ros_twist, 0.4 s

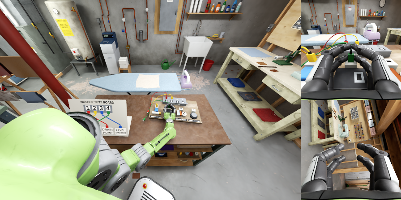R 578 -538 567, 90 -41 -11, 0 -24 97, 30, tips 18 -23 147, 18 23 147, -18 23 147, -18 -23 147. L 700 170 87, 93 37 2, 38 -93 -3, 0, tips 19 9 145, 18 -6 145, -18 -14 145, -18 15 146. Base. Head 29 46. Camera 103 37 774, 61 33 -72, 48 -88 0

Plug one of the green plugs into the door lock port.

right_twist: {linear: {x: 0.001, y: 0.000, z: 0.000}, angular: {x: 0.00, y: 0.00, z: 0.00}}
right_gripper: {position: 0.030}
right_thumb: {thumb_x: 0.000, thumb_y: 0.000, thumb_z: 0.000}
right_index: {index_x: 0.000, index_y: 0.000, index_z: 0.000}
right_middle: {middle_x: 0.000, middle_y: 0.000, middle_z: 0.000}
right_ring: {ring_x: 0.000, ring_y: 0.000, ring_z: 0.000}
left_twist: {linear: {x: 0.000, y: 0.000, z: 0.000}, angular: {x: 0.00, y: 0.00, z: 0.00}}
left_gripper: {position: 0.028}
left_thumb: {thumb_x: 0.000, thumb_y: 0.009, thumb_z: 0.000}
left_index: {index_x: 0.000, index_y: -0.014, index_z: 0.001}
left_middle: {middle_x: 0.000, middle_y: -0.010, middle_z: 0.003}
left_ring: {ring_x: 0.000, ring_y: 0.011, ring_z: 0.004}
cmd_vel: {linear: {x: 0.000, y: 0.000}, angular: {z: 0.000}}
head: {pan: 0.00, tilt: 0.00}
